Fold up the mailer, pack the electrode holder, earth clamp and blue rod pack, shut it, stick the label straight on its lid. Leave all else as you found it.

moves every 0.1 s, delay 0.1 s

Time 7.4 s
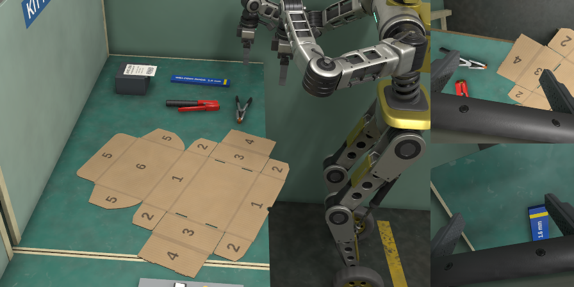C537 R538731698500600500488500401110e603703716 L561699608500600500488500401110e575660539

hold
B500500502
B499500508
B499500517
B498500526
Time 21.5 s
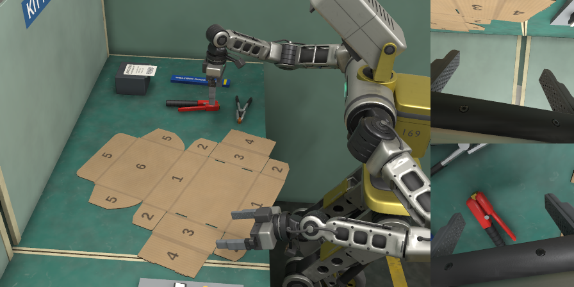C537 R509732627500600500480500402110e570705652 L515728468410536525468485406110e632695431

hold
R498501499501500501500
R495502498502500503500
R492502498503499505500
R490503497504499507500e501498502
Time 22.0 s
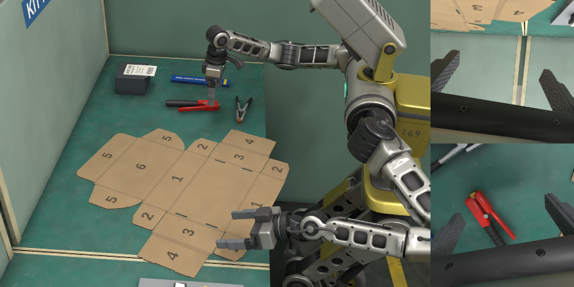C537 R507732627498600501480501402110e570705651 L515728468410535525468485406110e632695431

R486504495505498510500e501498502
R483504494505498512500e500499501
R480503492506497514500e500501500
R478502490507495516500e500502499
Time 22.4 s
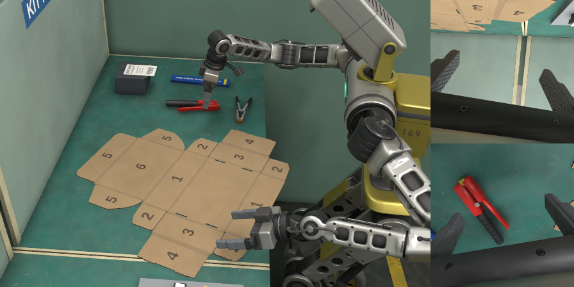C537 R502734625484598509483506402110e570705652 L515728468410535525468485406110e632695431

R476501486507493518500e500500500
R476499483507491519500e501499501
R475496481507489521500e501500501
R476494478507487522500e502500503
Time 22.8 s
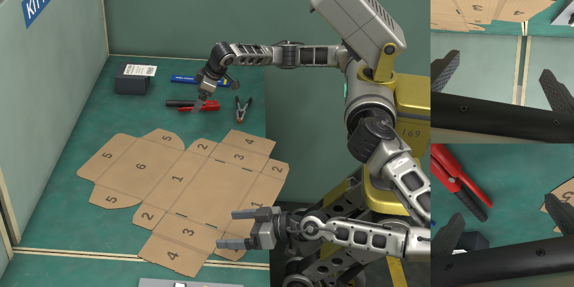C537 R491734620458589517490514401110e570705651 L515728468410536525468485406110e632695431

R477492476506485523500e503500504
R480489474506483523500e504499505
R484488471506481523500e505499506
R489487466506478523500e506499507
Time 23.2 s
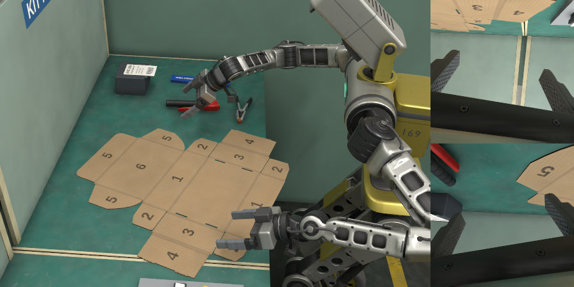C537 R481730609428568513506524403110e571705653 L515728468410536525468485406110e632695431

R496487462507475523500e507498509
R503486460509472522500e507498509
R507483460514470524500e507499508
R507478465523469528500e508501507
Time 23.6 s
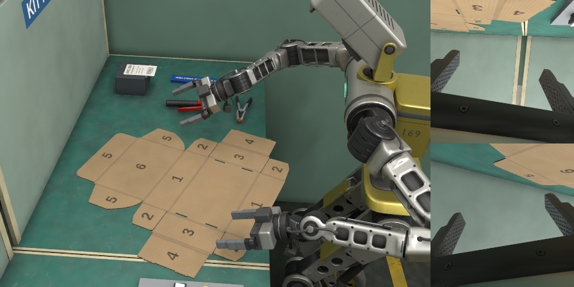C537 R478724591408536484532546417110e574704657 L515728468410535525468485406110e632695431

R504472475532471533500e508504506
R499470487538477536500e508505505
R497472496541483537500e507505504
R497475501543487537500e507506503
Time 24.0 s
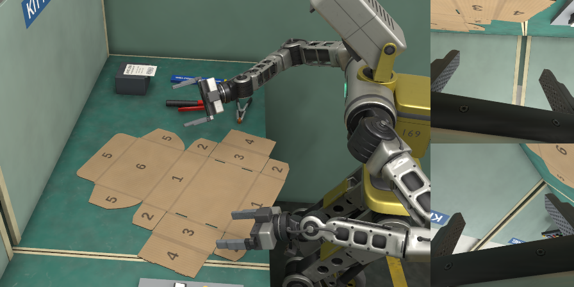C537 R479713582409510459527588460110e577705658 L515728468410535525468485406110e632695431

R500481501543489537500e506506502
R504486496544488537500e505506501
R510492490544487537500
R517497483544484537500
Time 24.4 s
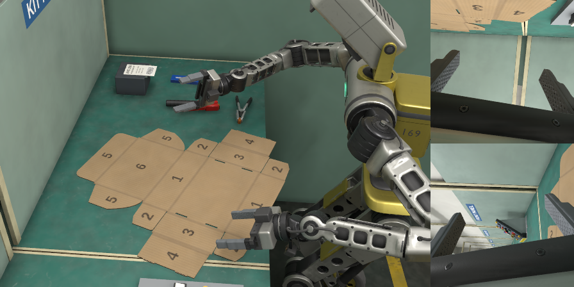C537 R480704581420495441469589534110e580708659 L515728468410535525468485406110e632695431

R526502474543479536500
R537504465539474534500
R550507458534469530500
R561507456531466526500
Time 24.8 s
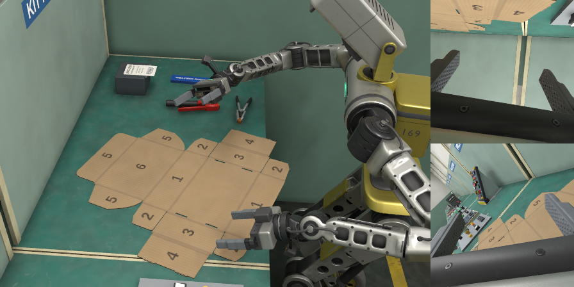C537 R490705570442503419425536555110e580709658 L515728468410535525468485406110e632695431

R569509460528465522500
R573513468527465519500e488487496
R573517479527465518500e488488494
R567520491527467517500e488486494
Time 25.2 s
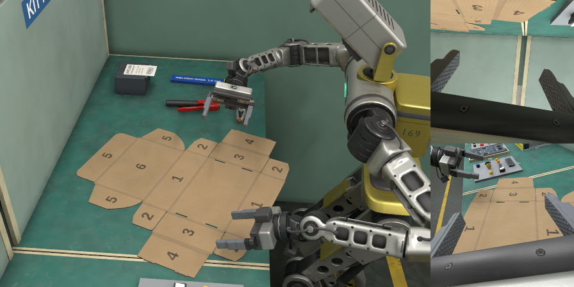C537 R519709552483530406402488514110e575705657 L515728468410535525468485406110e632695431

R559522502527470516500e488485494
R550523511526473516500e489486494
R540521518525475515500e490486495
R532518523524478514500e491486495
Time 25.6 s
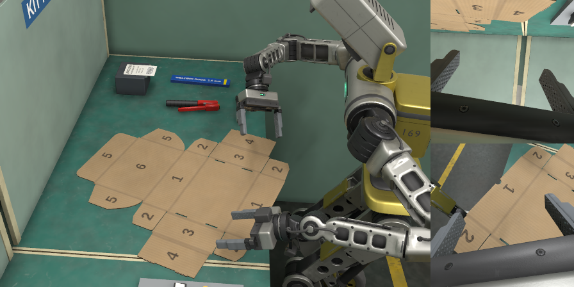C537 R545719551511566426414469460110e570699655 L515728468410535525468485406110e632695431

R524515525522480514500e492487494
R517513526521482513500e493488496
R512510526519485512500e494489496
R508507525517487511500e495490496
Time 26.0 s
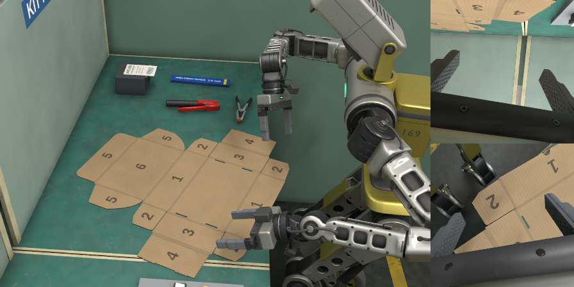C537 R556726562513590457438474426110e567693653 L515728468410535525468485406110e632695431

R505504523515489510500e496491497
R503502520513491509500e497492498
R502501517511493507500e497493497
R501500514510494506500e496495496
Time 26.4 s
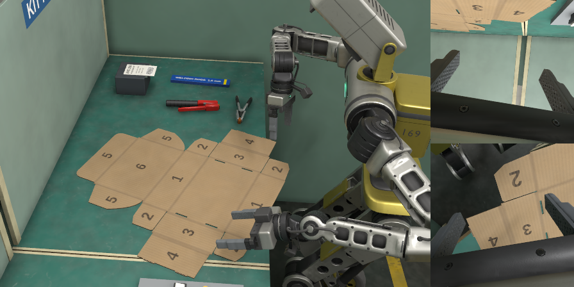C537 R559728572504598481455485412110e565689652 L515728468410536525468485406110e632695431

R500500510507495505500
R499500507505497503500
R500500504
hold
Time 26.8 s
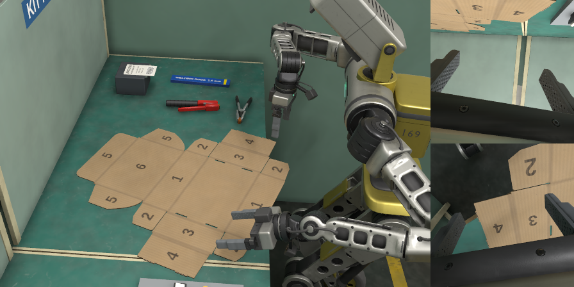C537 R559728577498600493462493408110e564687651 L515728468410535525468485406110e632695431

R500500500500500500500
hold
hold
R500501496500500500460 L498498498497500486460e483473487
R500502493500501500460 L497497497495500472460e466458479
